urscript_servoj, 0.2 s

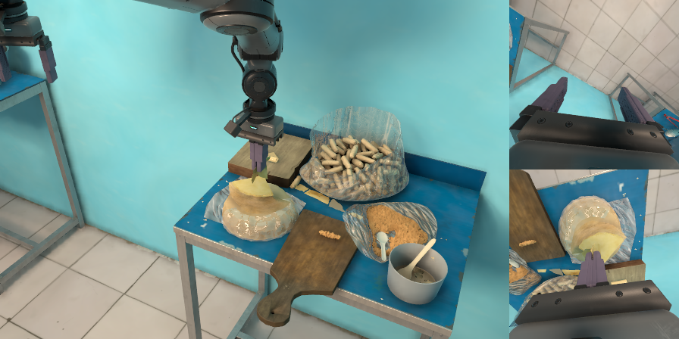R joints 61 54 -93 58 -58 0 117, 479 -516 875, 0 0 -100, 40 92 0, 2. L joints 27 -13 -27 86 5 -115 25, 511 -9 1059, 0 0 -100, 0 100 0, 94. Torso joints 578. Base. Camera -400 -576 1470, 82 7 -57, 8 -100 0
servoj([1.0601, 0.9431, -1.6196, 1.0038, -1.0163, -0.0084, 2.0431]) # right
rq_move(250) # right
servoj([0.4742, -0.2212, -0.4729, 1.4934, 0.0809, -2.0096, 0.4449]) # left
rq_move(0) # left
set_torso([0.578])
set_base([0.000, 0.000, 0.0000])

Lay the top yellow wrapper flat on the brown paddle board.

rq_move(255) # right
set_base([0.000, 0.000, -0.0001])
